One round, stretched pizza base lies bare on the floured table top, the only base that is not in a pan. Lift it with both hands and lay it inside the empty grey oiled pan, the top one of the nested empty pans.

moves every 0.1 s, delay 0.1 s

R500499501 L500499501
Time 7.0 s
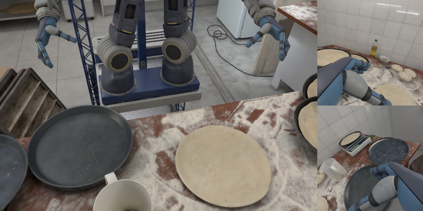C545 R429613420574543448433536435081t513490603i518589604m503590605r489590602e484568493 L580611421449547428421508561081t513510603i518411604m503411605r489410602e515563499

hold
Re497500507
Re494501512
Re494501513
R505502497500498502500 L499502498501501499500
R513505492499495504500 L499504493502502497500
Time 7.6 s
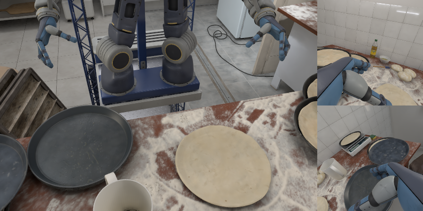C545 R429612420574542448434536435081t513490603i518589604m503590605r489590602e483568497 L580611422448547428421508561081t513510603i518411604m503411605r489410602e515563499

R523508484498492507500e506503502 L499508487503504494500
R532510478498489510500e509503500 L498511482504506492500
R537513475498488512500e510503498 L498513479505506491500
R538513475498487512500e508502498 L498514479506506491500
R538513475498487512500e504501498 L498513479506506491500
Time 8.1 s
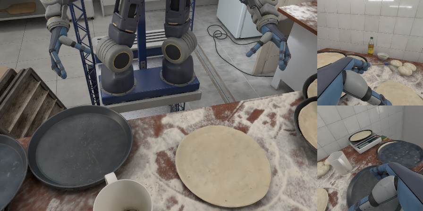C545 R443618411575552459440525424081t513490603i518589604m503590605r489590602e486569498 L579617414449557436428512568081t513510603i518411604m503411605r489410602e520562496

R538512474497487512500e501500497 L498513479506506491500
R538513474497487512500e499498496 L498513479505506491500
R538513475497487512500e490496498 L498513479505506491500
R538513475498487511500 L498513479506506491500
R538513475498487511500 L497513478506506491500
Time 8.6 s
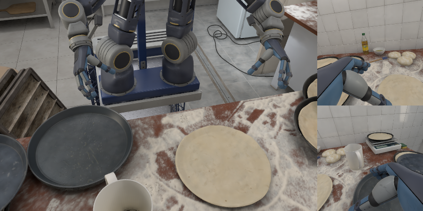C545 R463626397569567474457510410081t513490603i518589604m503590605r489590602e485568497 L578625403453571448438515577081t513510603i518411604m503411605r489410602e527562490

R538513475497488512500 L497513478505506491500
R539512475497488512500 L498513479505506491500
R539512475498487512500 L498513480505507491500
R538512475498487511500 L497514479506507491500
R538513475497487511500 L497514479506506491500
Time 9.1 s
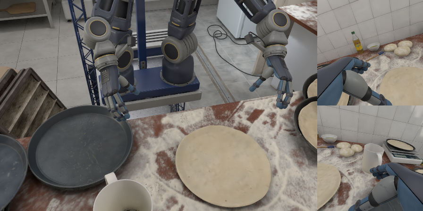C545 R484633384557581487479499402081t513490603i518589604m503590605r489590602e475564488 L578633391460583462451516586081t513510603i518411604m503411605r489410602e534563483

R538514476497487512500 L497513479505506491500
R532511480498489510500 L498510483504505492500
R524506485498492507500 L498507488503504494500
R518504489499494505500 L498505491502503495500
R517504490499495505500 L499505491502502496500
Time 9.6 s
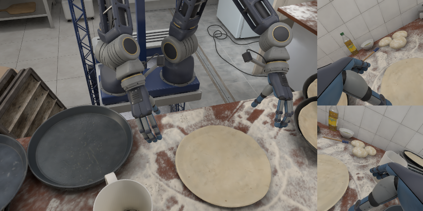C545 R501640372543590495501494400081t513490603i518589604m503590605r489590602e461562470 L577640381470592473462514591081t513510603i518411604m503411605r489410602e539565476

R518505489498494505500 L499506490503503496500
R522507487498493506500 L498507489503503495500
R524508485499492508500 L498508488503503494500
R526509484498491509500e509508469 L498509486504504494500e502505483
R531511480498490510500 L498511483505505493500
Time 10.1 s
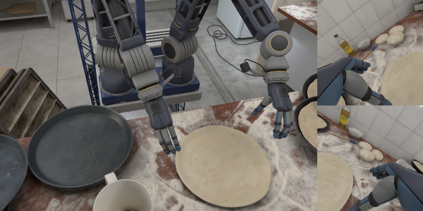C545 R512644365534594497514492401081t513490603i518589604m503590605r489590602e458565456 L576644375477595480468512594081t513510603i518411604m503411605r489410602e541567471

R536512477498488511500 L497513480505506492500
R540513477497487512500 L498514479505506491500
R537513477497488511500 L497513480505506491500
R530510482498490509500 L497510484504505493500
R521507487499493506500 L498507489503504495500
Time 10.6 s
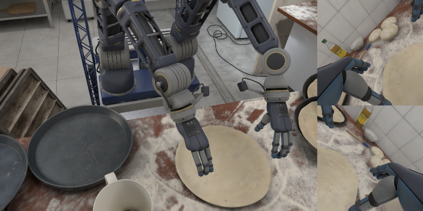C545 R530651353515599499536494407081t513490603i518589604m503590605r489590602e468573437 L576651365490599491480507598081t513510603i518411604m503411605r489410602e543571459

R511503494499496503500
R503500499
hold
hold
hold
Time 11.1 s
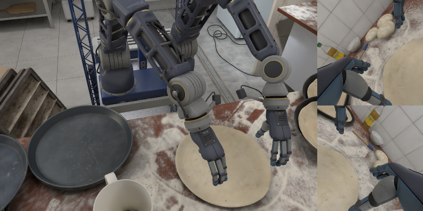C545 R536653349509600499542495410081t513490603i518589604m503590605r489590602e472576431 L576653362494600494484505599081t513510603i518411604m503411605r489410602e542573456

hold
R499498501
R499498502 L499498502
R499498502
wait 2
R501504495502500501500 L501504495502500500500
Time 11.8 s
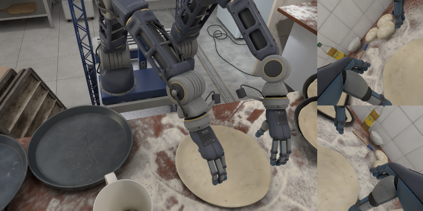C545 R536653350509600498542495410081t513490603i518589604m503590605r489590602e472576432 L575653362494600494484505598081t513510603i518411604m503411605r489410602e542572456

R503510489504500502500 L503510488505500500500
R505518481507500503500 L505518481508501501500
R507522477508499504500 L506522477509501502500
R507525475509499505500 L506525475510500502500
R507526477509499505500 L506526476510500501500
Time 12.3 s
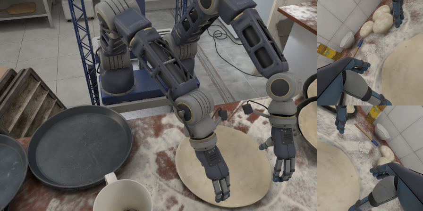C545 R538661341503599509543507410081t513490603i518589604m503590605r489590602e474584421 L578661354492599506484493599081t513510603i518411604m503411605r489410602e544579444

R506529481508499504500 L505528480509501501500
R504530487506500503500 L504530486507501501500
R502523493504500502500 L502524493504500501500
R500515498 L501515498502500500500
R500506500 L500506500
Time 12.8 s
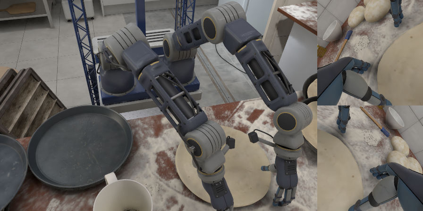C545 R540675334497598521543521412081t513490603i518589604m503590605r489590602e480600407 L580676346490598519485479597081t513510603i518411604m503411605r489410602e547594429

R500502501500500500500
hold
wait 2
R499500501 L499499501
R499501501 L499500501
R499502501 L499501501
